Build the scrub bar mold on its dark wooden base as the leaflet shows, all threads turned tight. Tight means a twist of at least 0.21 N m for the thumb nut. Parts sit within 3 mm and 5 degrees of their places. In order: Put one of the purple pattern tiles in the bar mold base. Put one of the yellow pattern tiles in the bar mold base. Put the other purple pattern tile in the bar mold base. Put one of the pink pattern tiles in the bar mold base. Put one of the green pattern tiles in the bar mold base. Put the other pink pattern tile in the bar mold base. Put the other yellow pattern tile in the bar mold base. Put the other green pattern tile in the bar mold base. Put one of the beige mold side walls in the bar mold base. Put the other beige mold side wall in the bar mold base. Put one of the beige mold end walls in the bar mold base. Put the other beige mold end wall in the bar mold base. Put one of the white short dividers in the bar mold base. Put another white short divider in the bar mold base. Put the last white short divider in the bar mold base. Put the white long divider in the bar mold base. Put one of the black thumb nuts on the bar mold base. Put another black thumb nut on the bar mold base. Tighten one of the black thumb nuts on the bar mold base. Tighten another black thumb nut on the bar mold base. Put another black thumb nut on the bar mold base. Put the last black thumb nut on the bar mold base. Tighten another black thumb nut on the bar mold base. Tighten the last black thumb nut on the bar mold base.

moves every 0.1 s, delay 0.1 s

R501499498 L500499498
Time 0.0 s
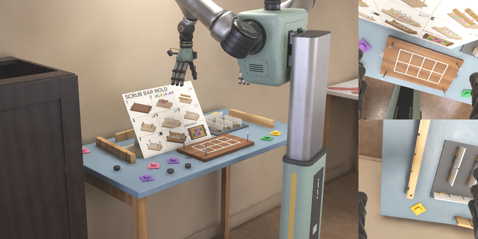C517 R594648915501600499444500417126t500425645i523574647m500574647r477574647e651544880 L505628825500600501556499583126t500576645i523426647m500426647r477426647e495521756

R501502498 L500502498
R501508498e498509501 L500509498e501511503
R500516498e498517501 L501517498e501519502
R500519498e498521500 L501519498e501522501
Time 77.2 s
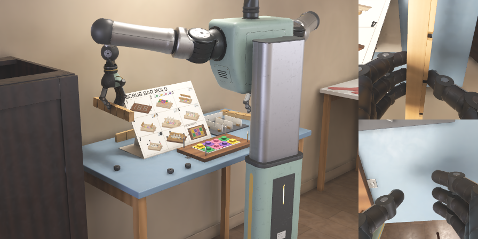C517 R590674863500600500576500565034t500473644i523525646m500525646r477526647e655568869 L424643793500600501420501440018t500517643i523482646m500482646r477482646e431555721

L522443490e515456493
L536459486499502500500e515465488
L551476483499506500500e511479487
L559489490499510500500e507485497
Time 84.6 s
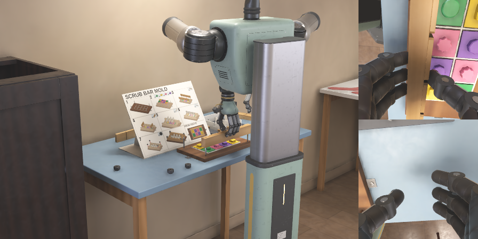C517 R590674863500600500576500565034t500473644i523525646m500525646r477526647e655568869 L551682797501600497434503575018t500518644i523482645m500483646r477483646e491570813

L500503499e494513499
L500501500e495506499
hold
hold
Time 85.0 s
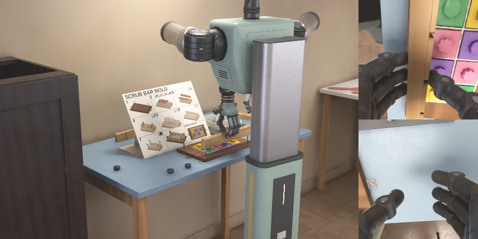C517 R590674863500600500576500565034t500473644i523525646m500525646r477526647e655568869 L551683796501600497434503575018t500518644i523482645m500482646r477483646e490573813

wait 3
L499499499
hold
hold
L499504499
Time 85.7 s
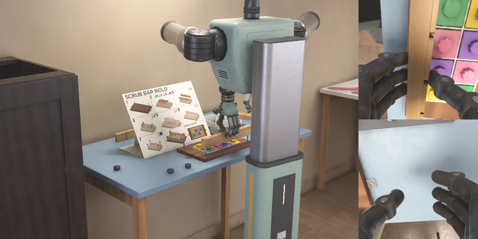C517 R590674863500600500576500565034t500473644i523525646m500525646r477526647e655568869 L551683796501600497434503575018t500518644i523482645m500482646r477483646e490573813

L499509499501500500500
L499514499
L499515499
L500513499
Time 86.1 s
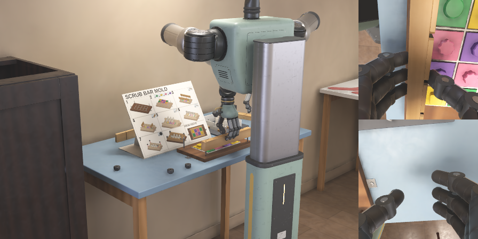C517 R590674863500600500576500565034t500473644i523525646m500525646r477526647e655568869 L550687796501600498434502575018t500518644i523482645m500482646r477483646e490576813

L500510499e496517498
L500507499e492518497
L499505499500500499500e494513496
Le495507497
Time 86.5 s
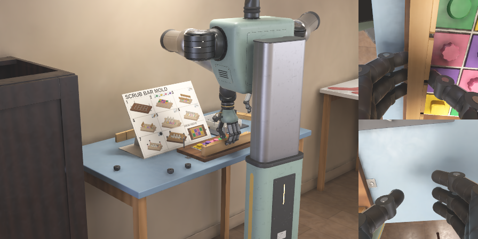C517 R590674863500600500576500565034t500473644i523525646m500525646r477526647e655568869 L550693796501600498434503575018t500518644i523482645m500482646r477483646e488584812

L500500499
hold
hold
Rt500496500i500504500m500504500r500504500 L500500499t500487495i500508497m500508497r500508497
Rt500492500i500508500m500508500r500507500 Lt500499500i500501500m500501500r500501500
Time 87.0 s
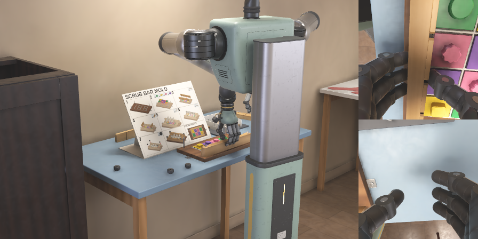C517 R590674863500600500576500565034t500473644i523525646m500525646r477526647e655568869 L550693796502600497434503575018t500518644i523482645m500483646r477483646e488585812

Rt500490500i500511500m500511500r500510500 Lt500501500i500499500m500499500r500499500
Rt500490500i500510500m500510500r500509500
Lt500500499i500499500m500499500r500499500
Rm500503500 Lt500501500m500499500
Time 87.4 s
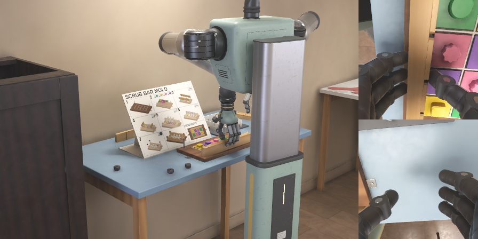C517 R590674863500600500576500565055t500463645i523536646m500536647r477536647e655568869 L550693796501600497434503575022t500520644i523480646m500481646r477481646e488585812

Lt500505500i500495500m500495500r500495500
Lt500509500i500491500m500492500r500491500
Lt500509500i500493500
Lt500506501i500496501r500496501
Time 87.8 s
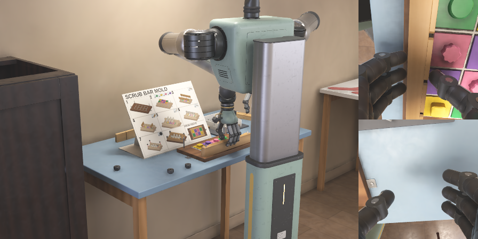C517 R590674863500600500576500565059t500461645i523538646m500538647r477537647e655568869 L550693796501600498434503575030t500524644i523476646m500476646r477476646e488585812

hold
Lt500501501m500499501
R501499503500504500500 L499493499
R503499512500512500500 L499482499
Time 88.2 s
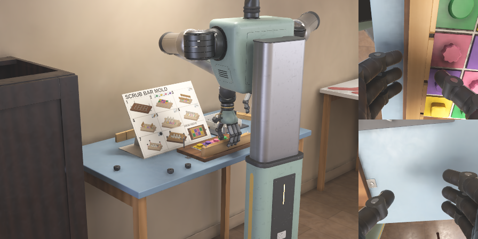C517 R590674863500600500576500565059t500460645i523538646m500538647r477537647e655568869 L550693796501600497434503575040t500530645i523472647m500472647r477472647e488585812

R505499521500522500500 L499468499501497500500
R507499526500532500500 L500456499501492501500
R507499528500538500500 L499446499500486501500e495462497
R507499527500540500500 L498439500500480501500e492447494
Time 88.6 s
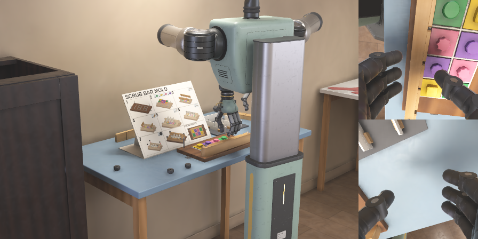C517 R593674874500600500597500525059t500460645i523538646m500538647r477537647e658569867 L551674797501600498426502567040t500530645i523472647m500472647r477472647e486572812

R506498526500541500500 L494437504500475501500e490437487
R505498523500541500500 L491439511500472501500e484445481
R506499522500542500500 L485445522500470501500e477453475
R505499522500542500500 L477454534500468500500e476456470
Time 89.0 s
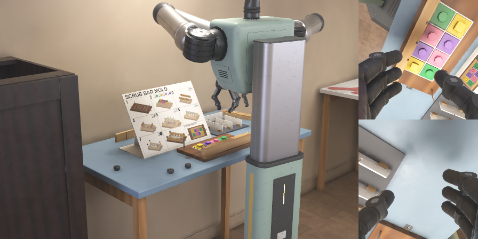C517 R596674886500600499593500464059t500460645i523538646m500538647r477537647e659570866 L547648802501600500406501533040t500530645i523472647m500472647r477472647e479548804

R505499522500541500500 L472467543500468500500e477471474
R505499522501541500500 L468479550500467500500e481489482
R505500522500541500500 L467491553500468501500e486500491
R505500522500541500500 L466497554500471501500
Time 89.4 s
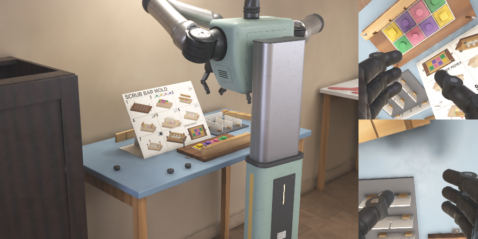C517 R598674896499600500555500416059t500460645i523538646m500538647r477537647e659571867 L534639824501600500401501485040t500530645i523472647m500472647r477472647e470540796

R506500522500541500500 L466499553500474501500e501499500
R506500522500541500500 L468500551500477501500e506495502
R506500523500541500500 L472499544501482501500e508499505
R507501525500541500500 L478499533501488501500e506503506
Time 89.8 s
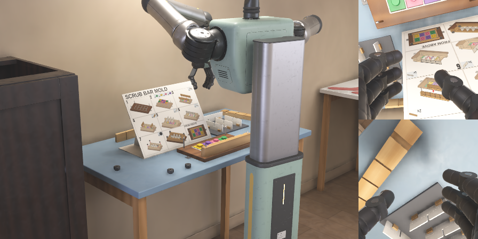C517 R601675905500600500504500400059t500460645i523538646m500538647r477537647e657572868 L522639844500600499411500455040t500530645i523472647m500472647r477472647e471540796

R506504527500540500500 L487499519501493500500e505503505
R506508528500538499500 L494500506
R506512522500531500500
R503515512501519500500 L500499498
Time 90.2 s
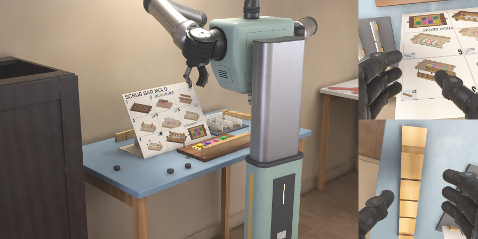C517 R604679918500600499444499417059t500460645i523538646m500538647r477537647e652575871 L517639852500600500415500447040t500530645i523472647m500472647r477472647e472541797

R502513504501509500500
R500506500
hold
hold
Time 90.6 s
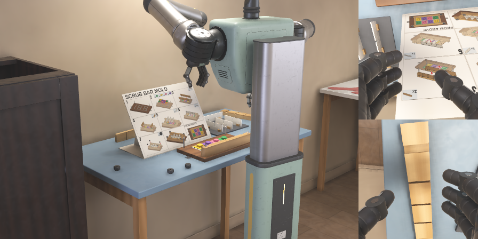C517 R605683919500600500438500422059t500460645i523538646m500538647r477537647e650577871 L517639852500600500415500447040t500530645i523472647m500472647r477472647e473541797

hold
hold
R500513498
R500528498
R500537498e484515506
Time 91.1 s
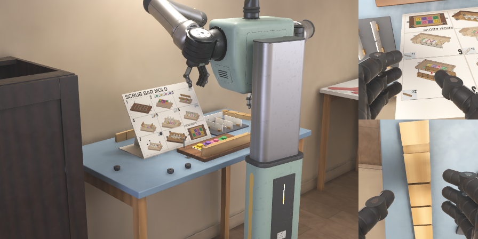C517 R605687919500600500438500422059t500460645i523538646m500538647r477537647e650578871 L517638852500600500415500447040t500530645i523472647m500472647r477472647e473541797

R499536499
R499527499
R500515498
R500505498
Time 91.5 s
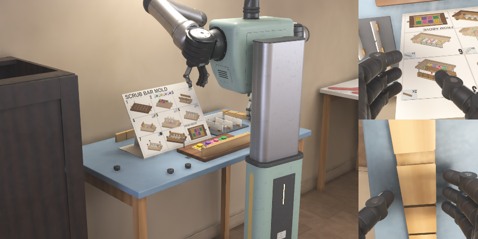C517 R605701919500600499438500422059t500460645i523538646m500538647r477537647e645584873 L517639852500600500415500447040t500530645i523472647m500472647r477472647e473541797

hold
hold
hold
hold
hold
